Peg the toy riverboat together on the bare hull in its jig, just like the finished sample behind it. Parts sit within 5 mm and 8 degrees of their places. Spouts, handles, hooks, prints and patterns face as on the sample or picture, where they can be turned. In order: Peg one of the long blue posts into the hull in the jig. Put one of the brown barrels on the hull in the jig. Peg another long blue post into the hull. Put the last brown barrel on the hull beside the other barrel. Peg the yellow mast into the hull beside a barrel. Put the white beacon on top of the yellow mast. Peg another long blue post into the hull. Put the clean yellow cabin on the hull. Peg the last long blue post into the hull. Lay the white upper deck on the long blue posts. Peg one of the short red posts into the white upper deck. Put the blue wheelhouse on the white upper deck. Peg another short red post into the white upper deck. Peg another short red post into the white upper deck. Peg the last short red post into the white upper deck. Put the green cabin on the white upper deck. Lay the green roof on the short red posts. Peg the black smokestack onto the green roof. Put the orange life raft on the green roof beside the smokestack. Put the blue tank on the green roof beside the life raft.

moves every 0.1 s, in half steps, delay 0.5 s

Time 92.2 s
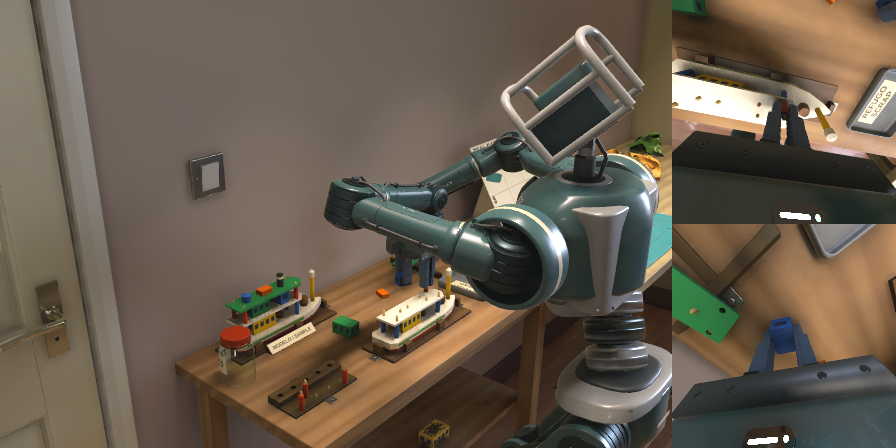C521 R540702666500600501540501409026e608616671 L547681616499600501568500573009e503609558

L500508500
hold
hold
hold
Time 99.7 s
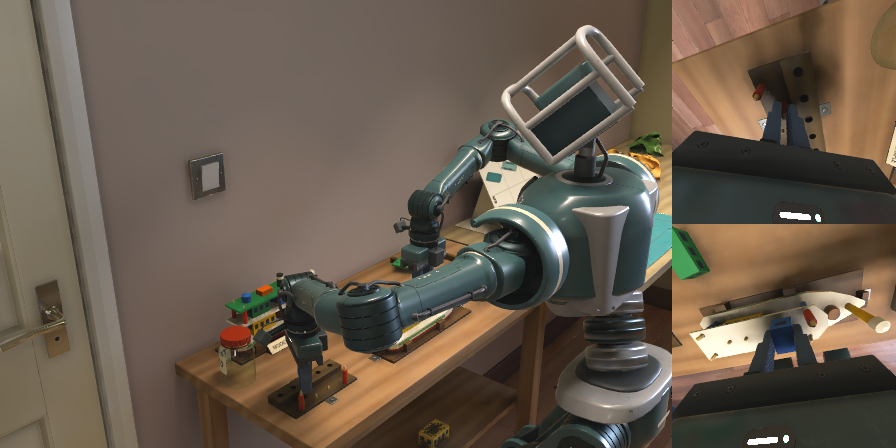C521 R545683606499600500568500574026e594606658 L479699539500600500470500595009e508623473

R500474500e503494501 L544458551500532500500e481480528
R502458504e509474500 L550464558500536500500e474476538
R503450510500502500500 L552468559500536500500e474478545
R505460531500506500500 L552472559500538500500
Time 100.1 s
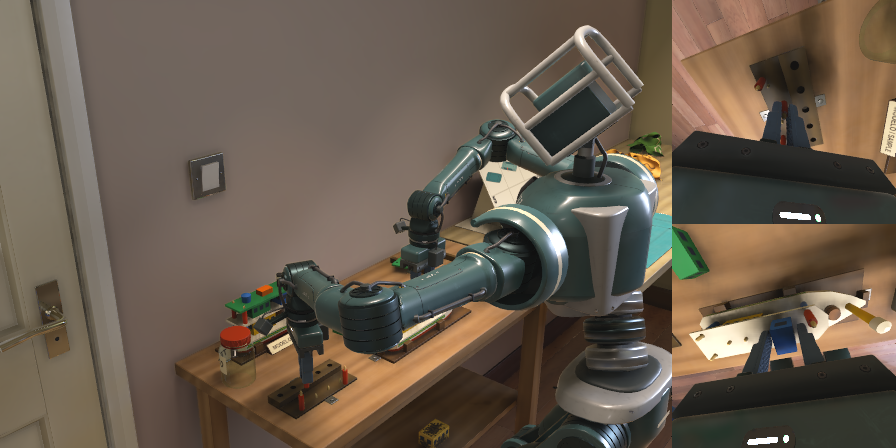C521 R545683605499600500568500574037e594606658 L481691541500600501474500597009e508622472

R510476555500512500531 L552472559499538498500
R517490581500520500500 L552474561499536498500
R519500598500524500500 L552476561500536500500
R521508606500524500500 L552478559502538499500
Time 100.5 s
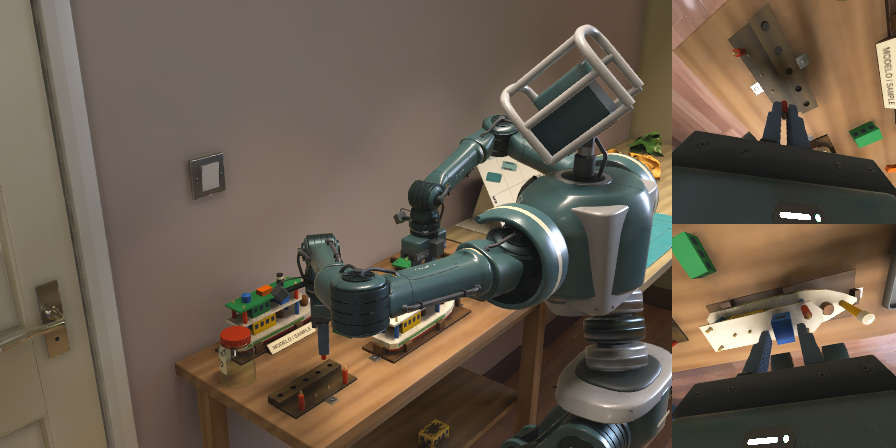C521 R545674606499600500568500573037e597601659 L491682553500600500500500600009e503618480

R522514608500524500500e562508538 L552478559502538499500e484474566
R522516605500524500500 L551480559500536500500e485470573
R522516604500524500500 L548484559500536500500e489476575
R521520606502526499500 L547492557502534499500e493486573
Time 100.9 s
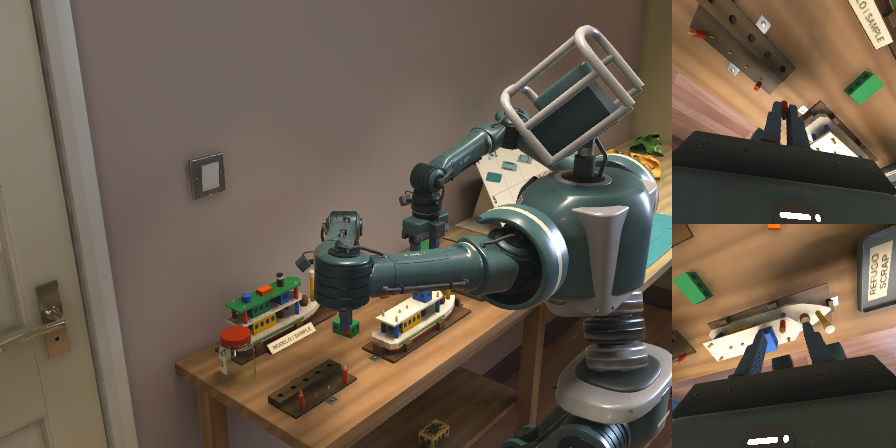C521 R548671623499600500577500563060e608600667 L503676567500600500529500596009e497613493

R520520604502524499500 L542502548502530499500e496490563
R520522604500524500500 L527510531500520500500
R520522604500524500500 L512516514500508500500
R522526604502524499500 L505512504
